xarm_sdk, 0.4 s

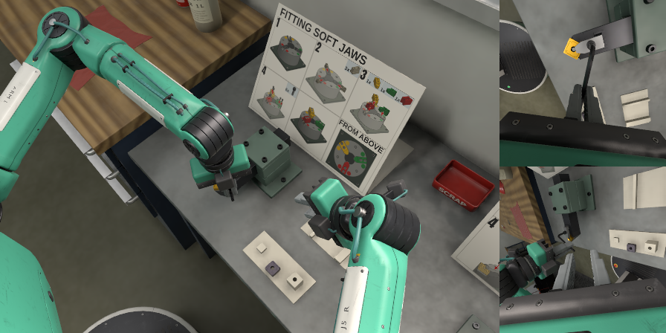R 655 -59 242, -18 69 -70, 16 -68 -71, 24. L 558 103 145, 1 -1 -100, 97 -24 2, 5. Base. Camera 485 -363 944, 14 52 -84, 88 -46 -13
right.set_servo_cartesian([655.2, -58.6, 242.2, -134.7, 0.5, 14.0])
right.set_gripper_position(187)
left.set_servo_cartesian([558.3, 103.4, 144.5, 179.1, 0.4, 76.4])
left.set_gripper_position(40)
base.move(0.0, 0.0, 0.0)

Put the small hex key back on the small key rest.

right.set_servo_cartesian([655.2, -58.1, 242.3, -134.8, 0.6, 14.1])
left.set_servo_cartesian([565.6, 102.3, 144.4, 180.5, 0.2, 82.4])
left.set_gripper_position(0)
base.move(-0.3, 0.1, 0.0)
